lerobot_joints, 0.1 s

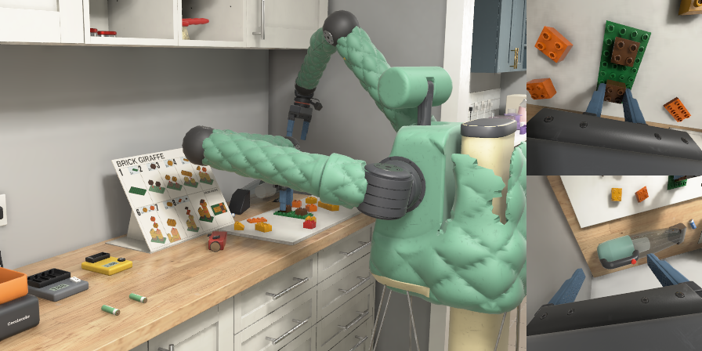R joints 147 -12 137 102 45 66 125, 732 -467 259, 11 14 -98, -1 99 14, 110. L joints 100 11 -98 106 97 -83 93, 615 -186 44, 1 1 -100, 3 100 1, 30. Torso joints 563. Camera -544 1833 576, 52 -84 -18, -85 -53 0
{"right_j1.pos": 146.8, "right_j2.pos": -12.4, "right_j3.pos": 137.5, "right_j4.pos": 101.6, "right_j5.pos": 45.3, "right_j6.pos": 65.8, "right_j7.pos": 124.9, "right_grip.pos": 100, "left_j1.pos": 100.2, "left_j2.pos": 11.0, "left_j3.pos": -97.5, "left_j4.pos": 106.3, "left_j5.pos": 96.7, "left_j6.pos": -82.5, "left_j7.pos": 92.6, "left_grip.pos": 28, "t1.pos": 563.0}

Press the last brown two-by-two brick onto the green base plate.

{"right_j1.pos": 146.7, "right_j2.pos": -12.2, "right_j3.pos": 137.4, "right_j4.pos": 101.6, "right_j5.pos": 45.3, "right_j6.pos": 65.7, "right_j7.pos": 124.7, "right_grip.pos": 100, "left_j1.pos": 99.4, "left_j2.pos": 10.9, "left_j3.pos": -98.3, "left_j4.pos": 106.2, "left_j5.pos": 96.3, "left_j6.pos": -81.5, "left_j7.pos": 92.4, "left_grip.pos": 20, "t1.pos": 563.8}
